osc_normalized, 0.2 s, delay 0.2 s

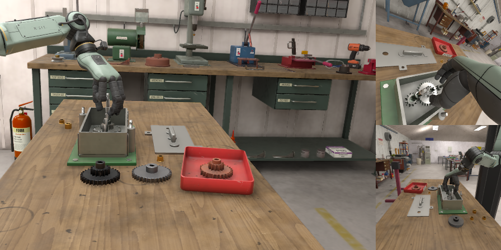R 422 -362 100, 0 0 -100, -51 -86 0, 47, tips 20 23 148, 30 89 150, 8 89 150, -13 49 79. Base. Camera -639 -775 364, 95 15 -26, 17 -98 6

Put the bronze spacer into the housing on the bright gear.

[0.085, 0.192, 0.096, -0.003, -0.005, 0.089, 0.17, 0.000, 0.000, 0.000, 0.000, 0.000, 0.000, 0.000, 0.000, 0.000, 0.000, 0.000, 0.000, 0.000, 0.000, 0.000]
